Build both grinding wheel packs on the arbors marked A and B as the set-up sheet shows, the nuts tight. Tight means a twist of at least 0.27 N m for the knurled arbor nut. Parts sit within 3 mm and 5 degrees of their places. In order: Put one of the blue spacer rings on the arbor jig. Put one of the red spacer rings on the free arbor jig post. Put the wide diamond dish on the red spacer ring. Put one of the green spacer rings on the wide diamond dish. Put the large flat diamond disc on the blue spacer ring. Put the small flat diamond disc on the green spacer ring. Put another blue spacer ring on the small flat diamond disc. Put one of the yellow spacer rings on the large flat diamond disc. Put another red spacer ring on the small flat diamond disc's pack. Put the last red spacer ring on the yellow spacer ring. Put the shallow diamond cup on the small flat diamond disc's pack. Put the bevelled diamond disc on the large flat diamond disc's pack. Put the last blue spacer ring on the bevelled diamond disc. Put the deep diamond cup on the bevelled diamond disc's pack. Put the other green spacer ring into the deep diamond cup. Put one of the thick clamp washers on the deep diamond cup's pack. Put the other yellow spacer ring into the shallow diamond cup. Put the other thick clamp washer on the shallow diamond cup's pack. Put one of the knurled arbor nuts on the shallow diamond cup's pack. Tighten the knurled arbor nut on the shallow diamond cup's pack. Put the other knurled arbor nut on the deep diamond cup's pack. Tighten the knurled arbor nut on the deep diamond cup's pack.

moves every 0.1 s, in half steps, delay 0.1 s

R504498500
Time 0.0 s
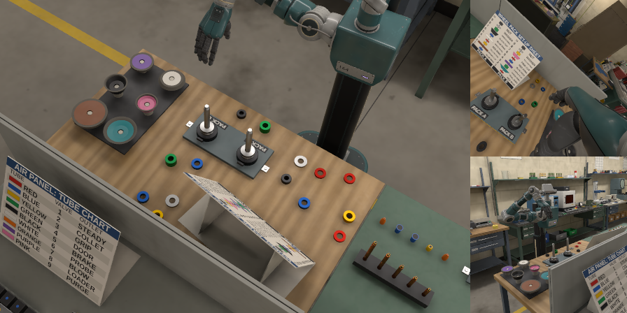C559 R494815541501600501454501411096t515488623i521606624m504606625r487607622l472604602e502815628

R504494500
R504484500e498492498
R504468500e496478498
R502452500e496462498
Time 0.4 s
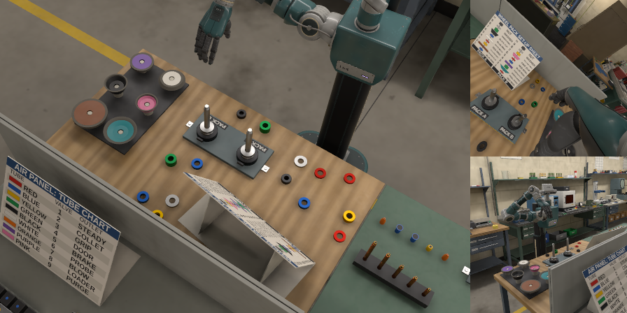C559 R495813541501600501454501411096t515488623i521606624m504606625r487607622l472604602e502813629

R502442500e500450500
R504440500e502446502
R504444500e500452500
R504450500e496462498
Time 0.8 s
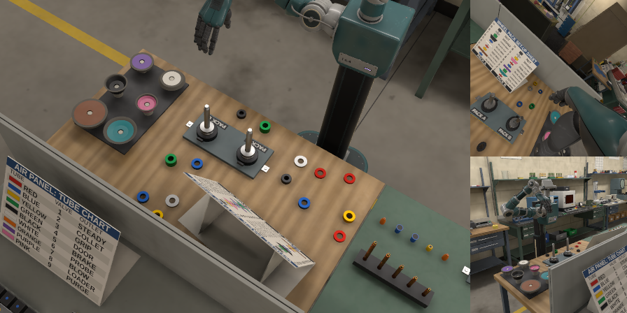C559 R495802541501600501454501411096t515488623i521606624m504606625r487607622l472604602e503802629

R502454500e496464498
R502454500e498462500
R504452500e498462500
R504454500e496466498
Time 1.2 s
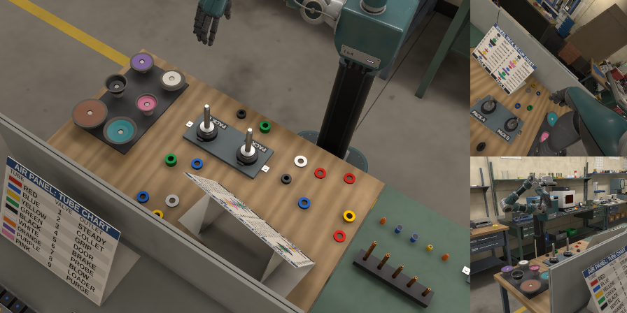C559 R494793540501600501453501411096t515488623i521606624m504606625r487607622l472604602e503793629

R504460500e494472498
R504470500e490484496
R504484500
hold
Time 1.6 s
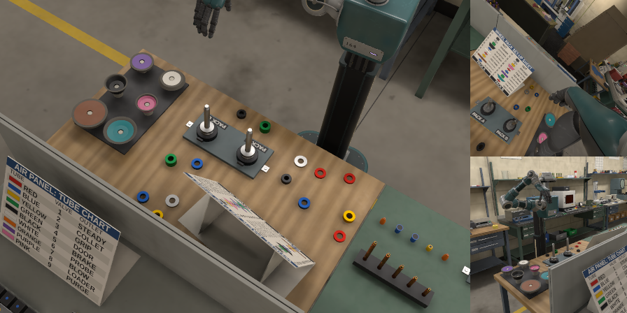C559 R495786541501600501453501411096t515488623i521606624m504606625r487607622l472604602e503785629

hold
hold
hold
hold
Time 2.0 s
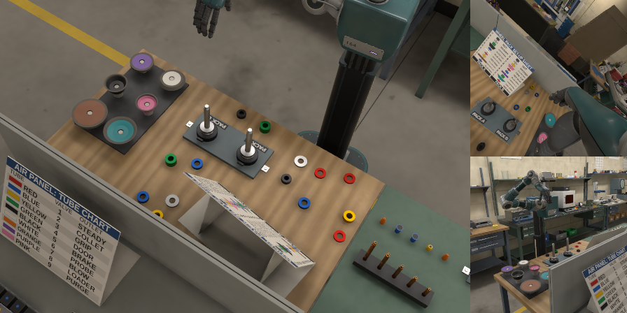C559 R494786540501600501454501411096t515488623i521606624m504606625r487607622l472604602e502785628

B494500505
B483499513
B469498524
B457496533
B447496540
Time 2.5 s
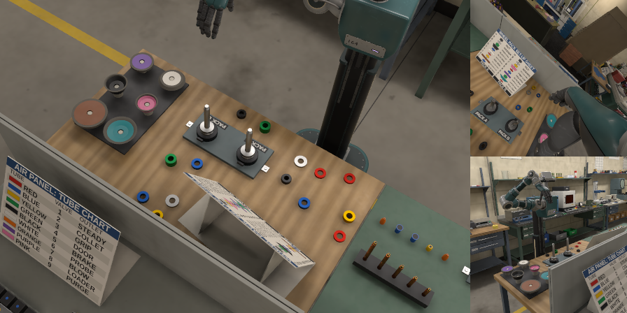C559 R498786541501600501456501410096t515488623i521606624m504606625r487607622l472604602e503785630

B442495544
B440495546
B443494544
B449495540
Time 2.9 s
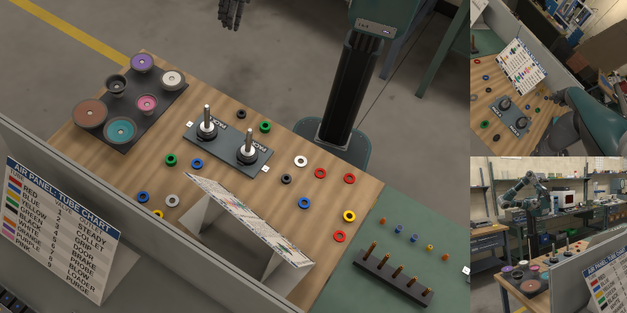C559 R512785549501600501467501406096t515488623i521606624m504606625r487607622l472604602e506785637

B458496533
B469498524
B483499514
hold
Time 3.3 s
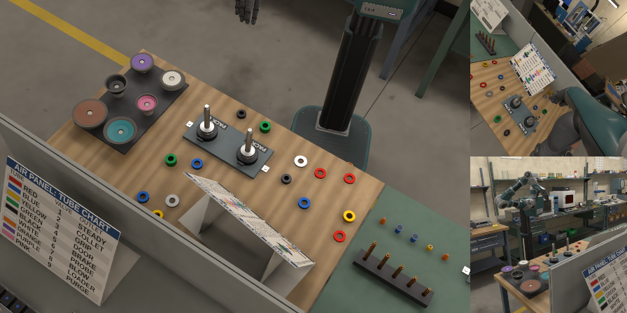C559 R522785556501600501476501403096t515488623i521606624m504606625r487607622l472604602e508785642

hold
hold
hold
hold
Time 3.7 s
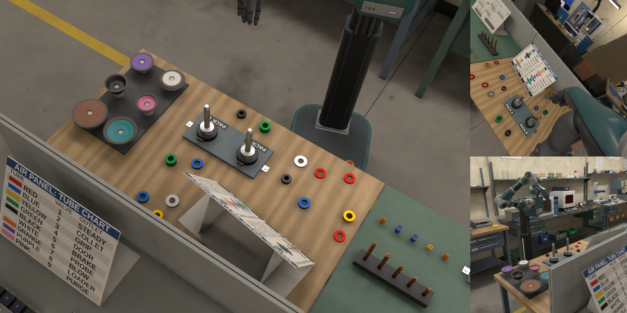C559 R523786555501600501477501403096t515488623i521606624m504606625r487607622l472604602e508785642

hold
R504498502 B500500500
R498502496500500498500
R492506490498502494500
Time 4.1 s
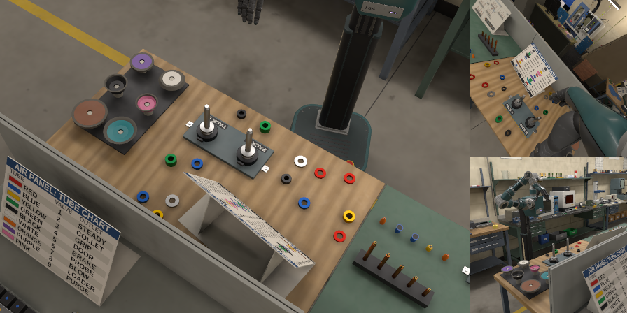C559 R523786556501600501477501403096t515488623i521606624m504606625r487607622l472604602e508785642

R483512481496506490500e494522494
R475518475494508486500e494526496
R467524469493510484500e492532490
R461532461493510482500e490540486
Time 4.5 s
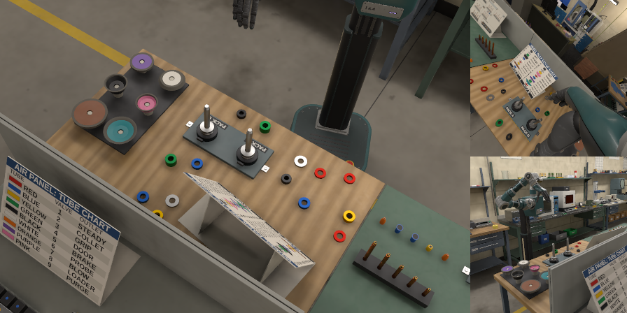C559 R520788552507600499474501403096t515488623i521606624m504606625r487607622l472604602e508787642

R455542453493512478500e491540484
R448552446493514476500e491546478
R444562440491518476500e489550472
R442574434493518476500e491552470
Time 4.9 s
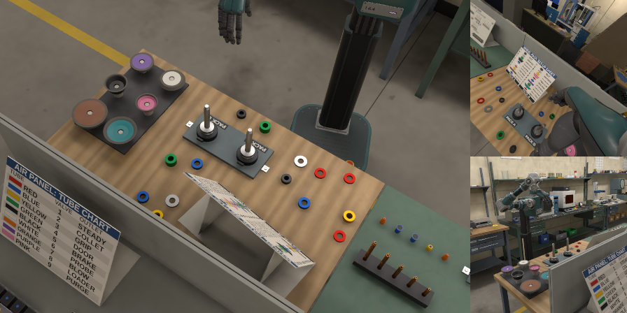C559 R511796543522597493466500406096t515488623i521606624m504606625r487607622l472604602e506794639

R442586430495520478500
R444596426495520480500
R450606422497520482500e495546458
R452614426498520484500e497518466
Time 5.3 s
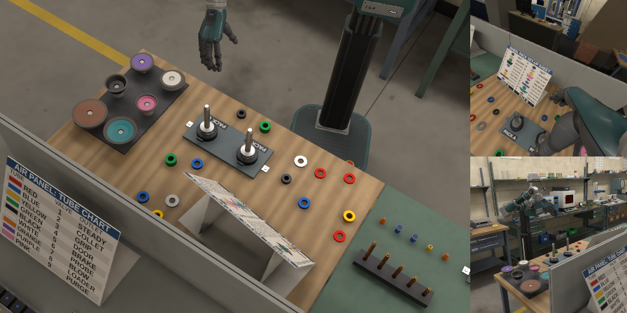C559 R499813529536592485455503411096t515488623i521606624m504606625r487607622l472604602e505807631

R456618431500520488500e499514466
R462626431500518492500e501526456
R468626435502516498500e503528452
R474622439504516502500e504524444
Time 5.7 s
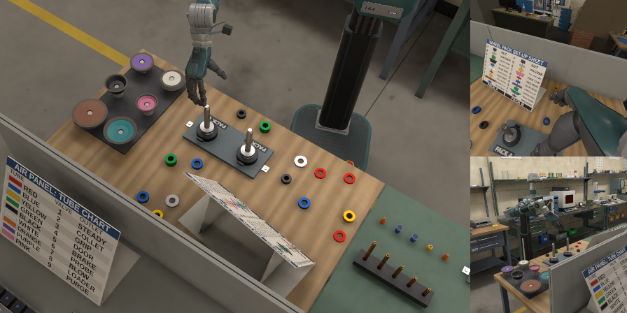C559 R490837514543588480444508417096t515488623i521606624m504606625r487607622l472604602e504811623

R478614447504514506500e506522446
R481604453504510508500e508518448
R483594459504508512500e508512448
R483582463504506514500e510510450
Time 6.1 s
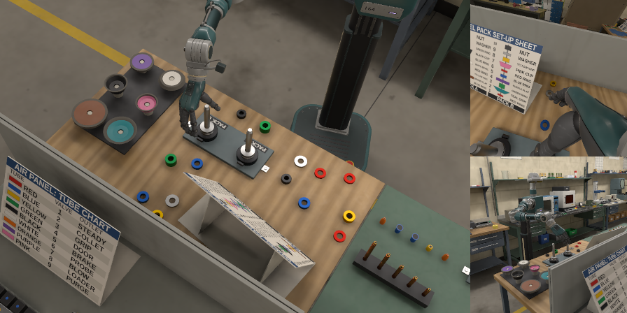C559 R485861503539590480437510423096t515488623i521606624m504606625r487607622l472604602e506816612

R485568470504506516500e509508454
R485556476504504516500e509504456
R485544478504502516500e511502462
R487534482502500516500e509502464
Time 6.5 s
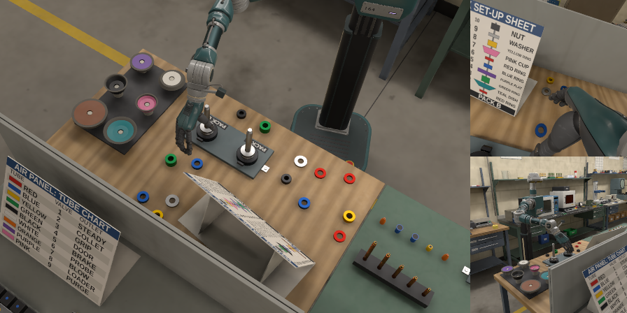C559 R481876496530594481434506425096t515488623i521606624m504606625r487607622l472604602e507817603

R490526486502500514500e509502474
R492516492502500512500e507500480
R496508494e506500484
R498502498500500504500
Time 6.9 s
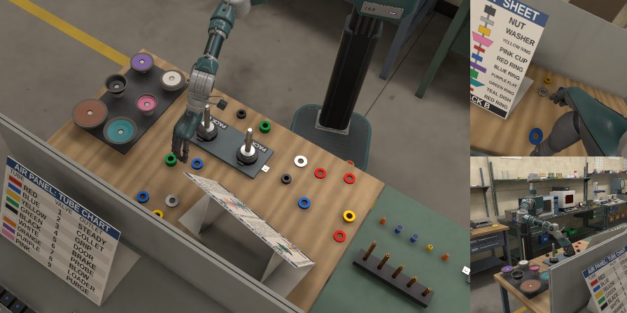C559 R478882493521596483434501425096t515488623i521606624m504606625r487607622l472604602e509817598

hold
hold
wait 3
R506498504
R508496504
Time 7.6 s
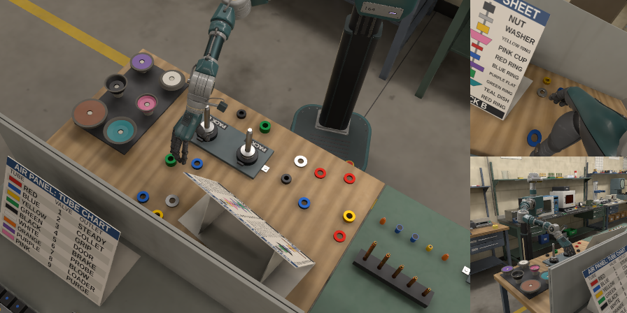C559 R477883492520597483434500425096t515488623i521606624m504606625r487607622l472604602e509817597

R506496504
hold
hold
hold
R504490504498508498500
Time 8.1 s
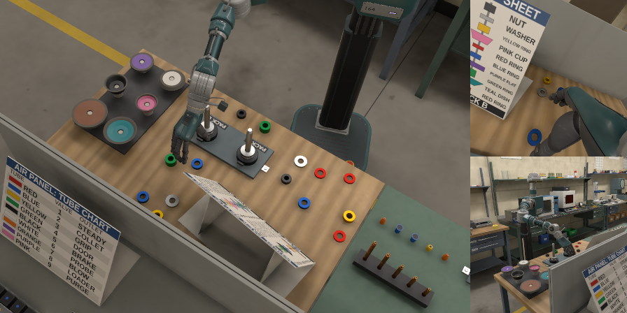C559 R477883493520597483434500425096t515488623i521606624m504606625r487607622l472604602e509816597

R504482504496516498500
R506478506494526496500
R508480508492534494500
R506482510492538494500
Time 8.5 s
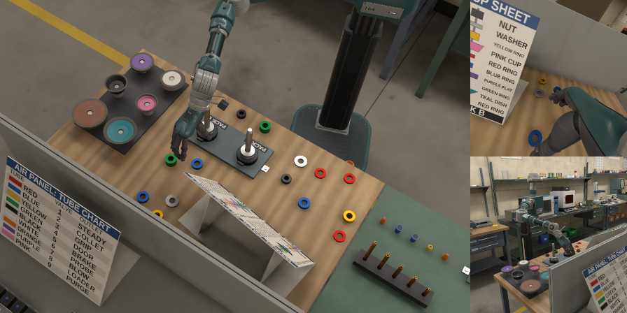C559 R478880493519596478425500434096t515488623i521606624m504606625r487607622l472604602e508815599

R506482510490538494500
R508482508490538494500
R506482508490540496500
R506480508490540496500
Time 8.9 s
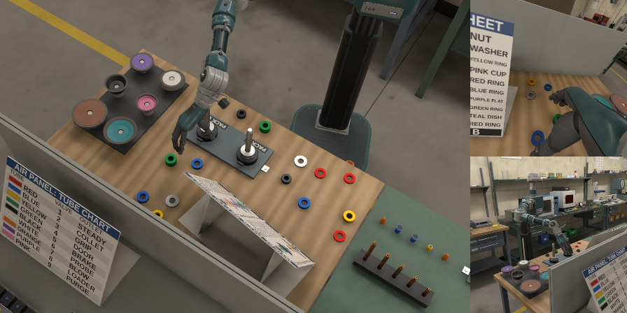C559 R478876494516593467410500456096t515488623i521606624m504606625r487607622l472604602e507814602

R508482508488538496500
R508482508488538498500e500498500
R508484508490538498500e502500494
R508482508490538500500e502500490
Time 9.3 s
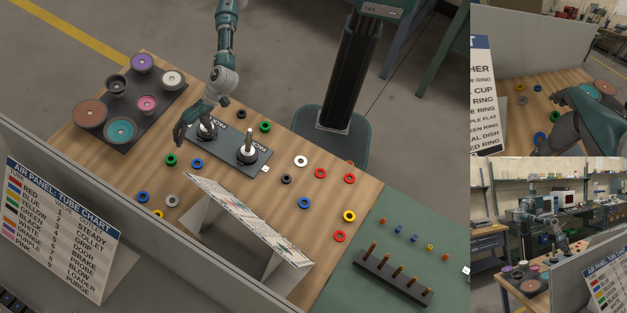C559 R479873495508590457402499482096t515488623i521606624m504606625r487607622l472604602e507814603

R510484506490536500500e502500488
R508492506492528500500e502502490
R504496504494518500500e502504492
hold
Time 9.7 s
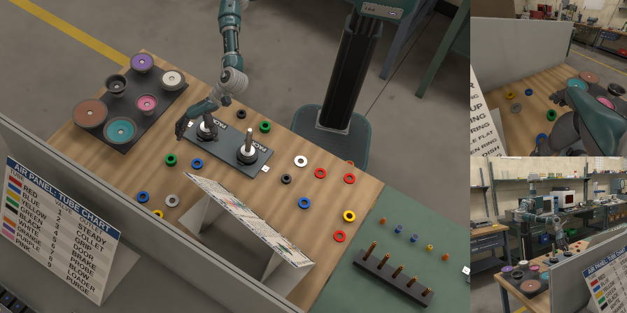C559 R479871496498587451400500504096t515488623i521606624m504606625r487607622l472604602e507814601

R504500502
R504498502500500500500
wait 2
Rm500499500
Ri498500500m500485500r500492501l500499501
Ri496500500m500453485r500462496l502480507
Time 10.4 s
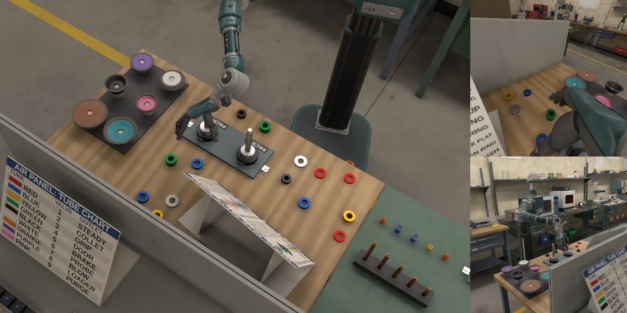C559 R479871496497587450400500506096t515488623i521606624m504606625r487607622l472604602e507815601

Ri495500500m501445465r502437471l505448498
Rm502458453r502447450l507438471
Ri498500500m502482464r502474451l505459452
Rr501495473l502487464
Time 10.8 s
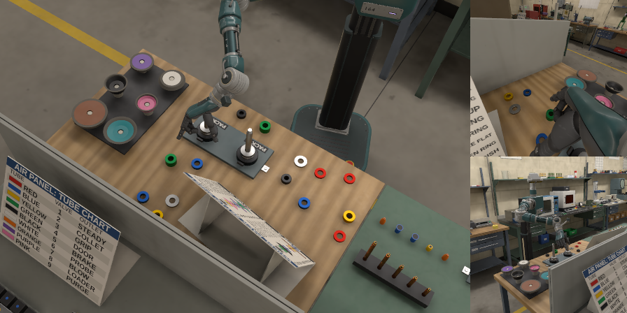C559 R479871496497587450400500506073t515488623i516605624m505549592r489544594l477552600e507815601

Rl500500483
hold
Rt500505501i500495501r500501498l501500496
Rt500511501i500489501r500501499
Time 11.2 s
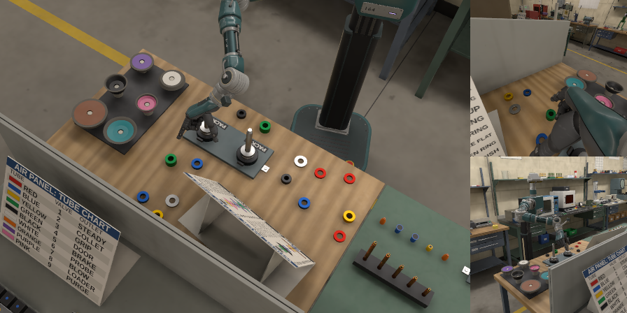C559 R479871496497587450400500506071t515488623i515606624m506543575r490540567l478539562e507815601

Rt500512501i500489501
Rt500511499i500488496
Rt500511493i500487487
Rt500512486i500487484
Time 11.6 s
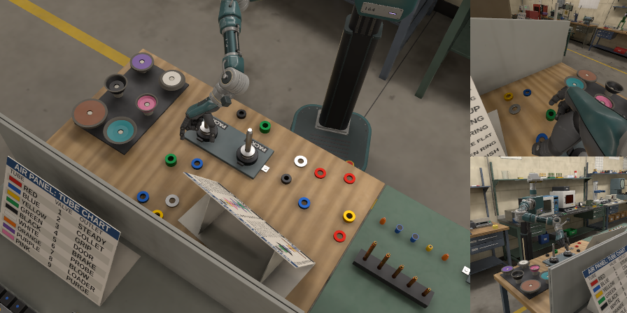C559 R479871496497587450400500506051t515501624i516592625m506543575r490540566l479539559e507815601

Rt501512491i500495498
Rt500514496i501490499m500500497r500500498l500501498
Rt500502494i500499496m500501500r500499500l500501500
Rt500504495i501495496m500500499r500500499l500500499
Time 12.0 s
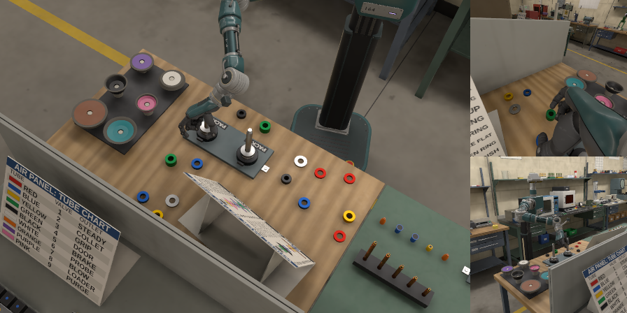C559 R479871496497587450400500506029t516516614i516579616m506543574r490540566l479539559e507815601

Rt501510495i501491497m500500498r500500497l500500498
Rt499497501i499502500m500500501r500500501l500499501
Rt500494499i499506498
Rr500500502l500500502
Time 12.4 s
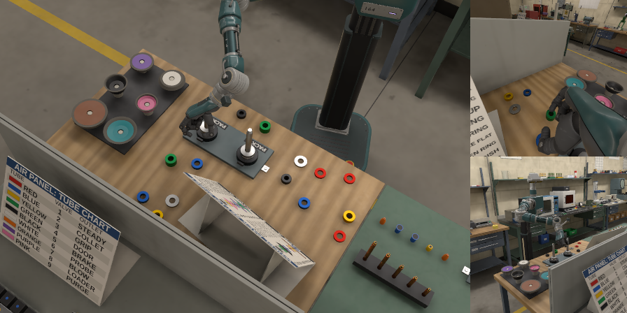C559 R479871496497587450400500506018t516524609i517570610m506543572r490540564l479539558e507815601

hold
hold
R504508500500506500500
R506522500500512500500
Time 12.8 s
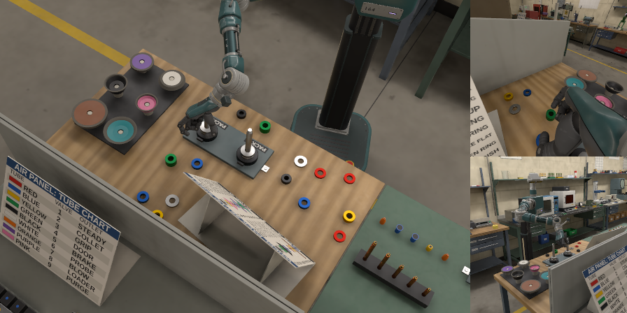C559 R479871496497587450400500506031t516515608i516579609m506544574r490540566l478539560e507815601

R506550500500514500500
R504572500498512500500
R502590502
R502594502
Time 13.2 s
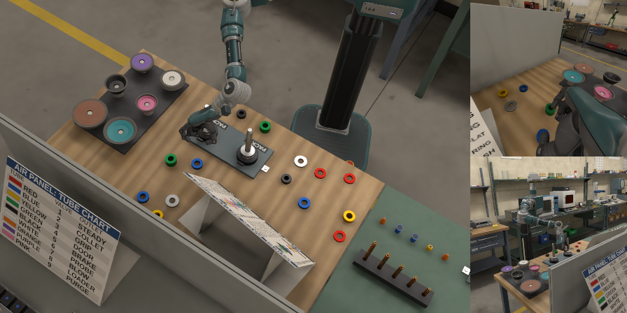C559 R480882496493587450401500514031t516515608i516579609m506544574r490540566l478539560e509819598

R502590502
R504580502
R504560502e515524480
R504540502
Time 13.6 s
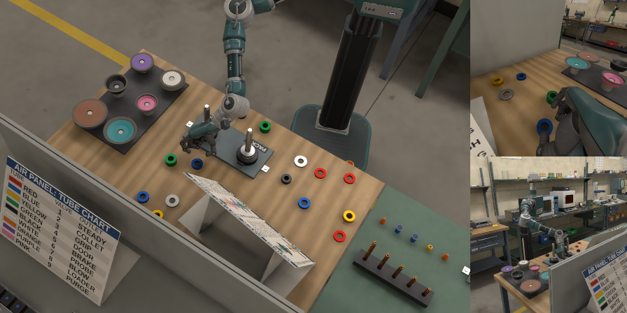C559 R480900496493586450401500515031t516515608i516579609m506544574r490540566l478539560e512826594

R502516500
R502506502
hold
hold
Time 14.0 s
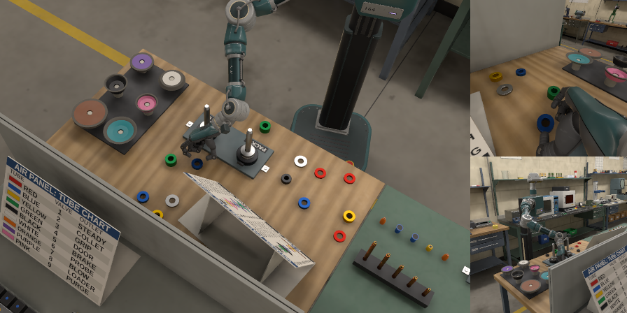C559 R479904496493586450401500515031t516515608i516579609m506544574r490540566l478539560e513828592

hold
R500512496502500500500
R496528490
R496536490
R498532494
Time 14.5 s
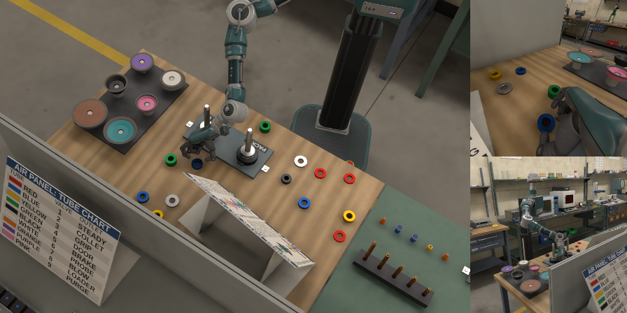C559 R479907495493587451401500515031t516515608i516579609m506544574r490540566l478539560e515830590

R500526500
R504518502
R502508504
hold
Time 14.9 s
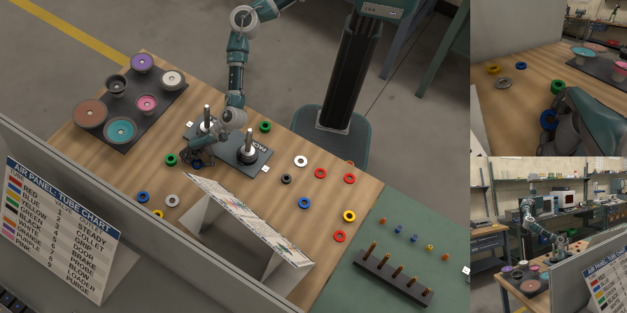C559 R478912494493587451401500515031t516515608i516579609m506544574r490540566l478539560e517833588

hold
hold
Rt501504499i501496499
hold
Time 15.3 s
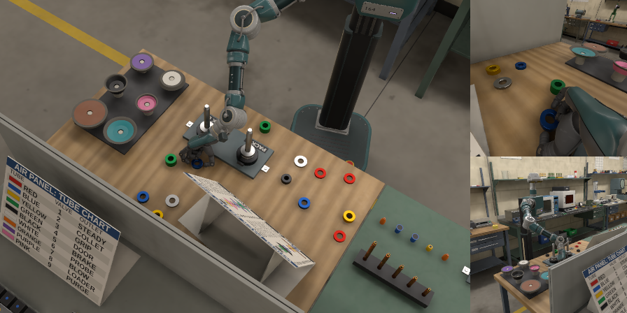C559 R478912494493587451401500515031t516515608i516579609m506544573r490540566l478539560e517833588

Rt500504499
Rt500505499i500495499
Ri500495500
Rt500501500i500495500
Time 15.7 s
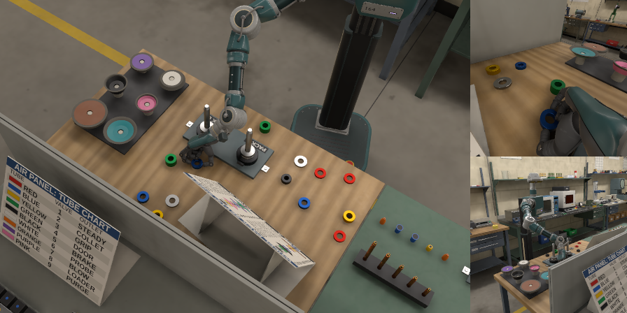C559 R478912494493587451401500515024t516520607i516574608m506544573r490540566l478539560e517833588

Rt500499500i500499500
Rt500502499i501497498m500500499r500500499l501500499
Rt500505499i501495498m500500497r500500497l501500497
Rt501506499i501494498m500500497
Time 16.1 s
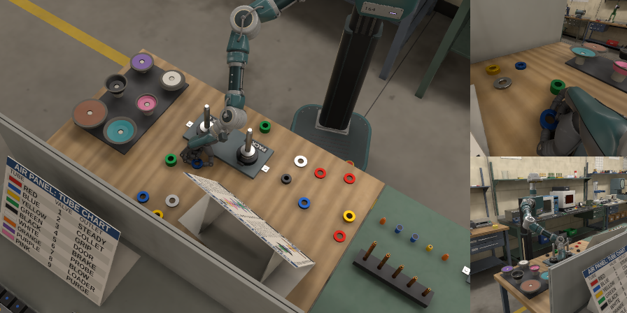C559 R478912494493587451401500515022t516520606i517571608m506544573r490540566l479539559e517833588

R506488502t501506498i501493498m500500497r500500497l501500497
R506464502t501508498i501493498m500500497r500500497l501500498
R504430500t500507499i501494499m500500497l500500498
R504402502t499504499i500496499m500500497r500500497l500500498e475454521
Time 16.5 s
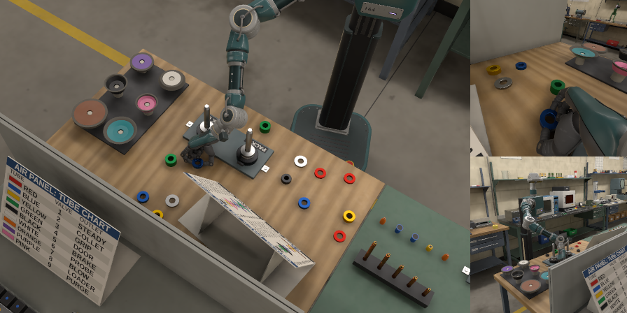C559 R479910494493587451401500515021t517521606i517571607m506544569r490540562l479539556e516832589

R512388504500496500500m500500497l500500498e471446527
R526386507500490500500r500501498l500501498e473450535
R548396509500482500500t501505498i501495498m500501498e475456541
R566404512500474500500i501494498m500501498r500501498l500501499e477456545
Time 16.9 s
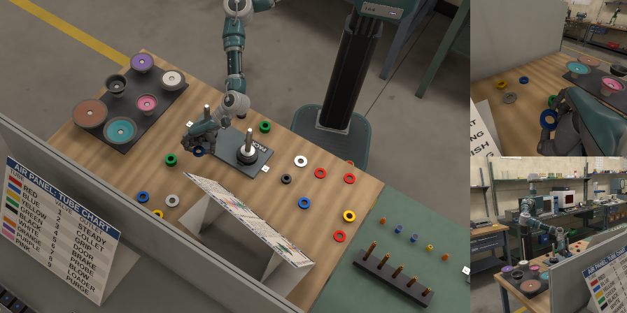C559 R481890495494587451401500512021t516521607i517571608m506544565r490540559l479540553e511823595

R580414514500470500500t501506498i501493498l500501499
R586420515500466500500t500507498r499501498
R592424515500464500500i501492498m500500499l500501499
R592426515500464500500r500501499
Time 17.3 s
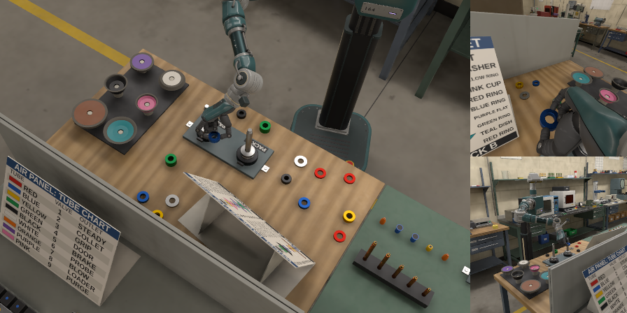C559 R495872497503587450400500493021t517521607i517571607m506545563r490541557l478541552e507815604

R594428515500464500500r500502499
R594430515500462500500
R588460513500466498500
R572510510500472498500
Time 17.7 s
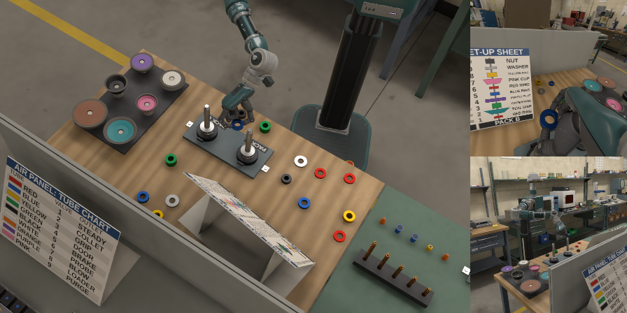C559 R514858500515587453405499468021t517521607i517571608m506545563r490543556l478542551e505811610

R548548507502482500500
R524554505500490500500i501493498
R510536502t500504499i501495499
R504518502t500503499i501496499m500500501r500500501
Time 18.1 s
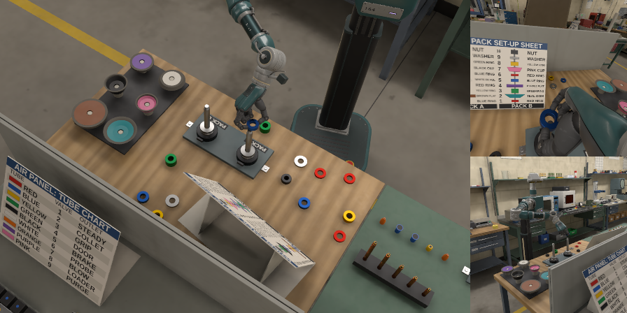C559 R524863502522587456410500455021t517521607i517571608m506545563r490543556l478542551e505812611

Rm500500502l501499501
Rr500499502
Ri500496499m500500502l500499501
hold
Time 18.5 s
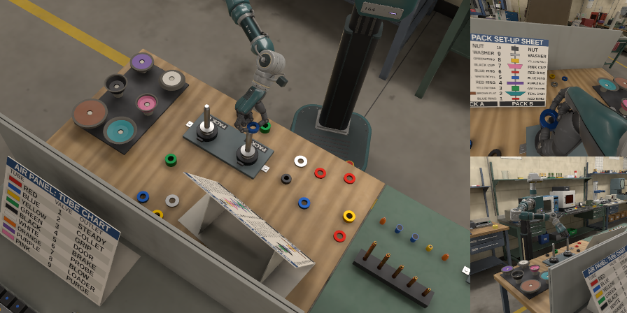C559 R524866502522587455411500455021t517521607i517571608m506545565r490542558l479541552e505813611

hold
R502498500
R500498500
hold
R502498502
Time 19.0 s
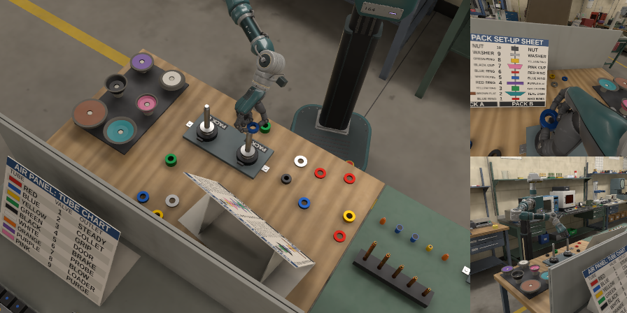C559 R524866502522587455411500455021t517521607i517571608m506545565r490542558l478540552e505813611

Re500492498
hold
R502498502
R496504504504500504500
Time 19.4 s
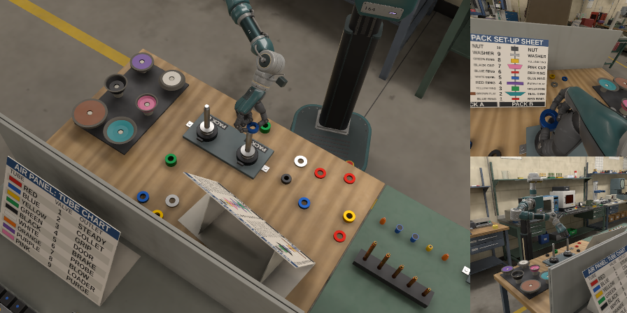C559 R524866501522587455411500455021t517521607i517571608m506545565r490542558l478540552e505812611

R492508504508500508500
R492516504
R498522502504500504500
R500526502
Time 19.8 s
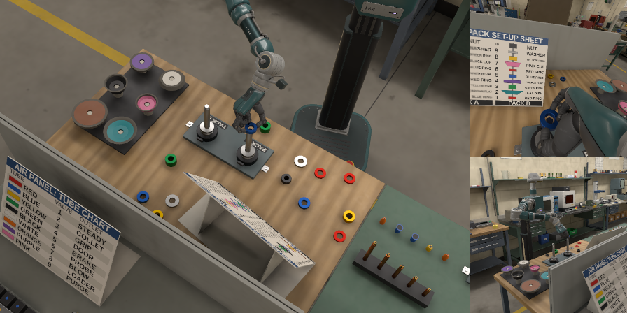C559 R522868502519589458411498455021t517521607i517571608m506545565r490542558l478540552e505812610

R504528502
R502536502
R502544502
R504562502
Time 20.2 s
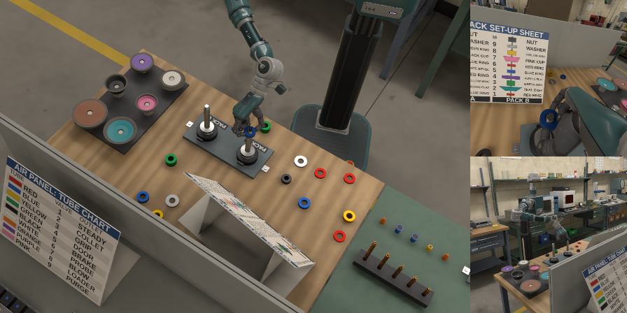C559 R522874502519589459411498455021t517521607i517571608m506545565r490542558l478540552e506814609

R504576500
R502584500
R502578500l501500501e508526484
R504560502
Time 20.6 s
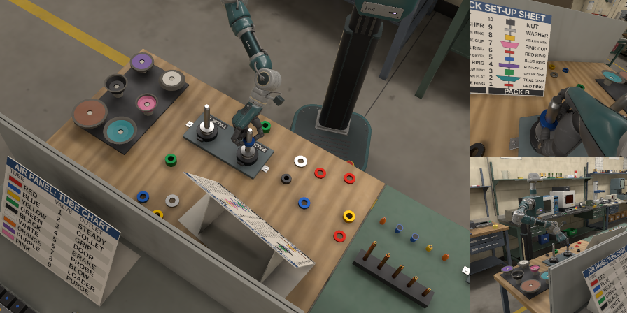C559 R522888502519589459411498455021t517521607i517571608m506545565r490542558l478540552e507820607

R504544502
R502528502
R502516500
R502506500
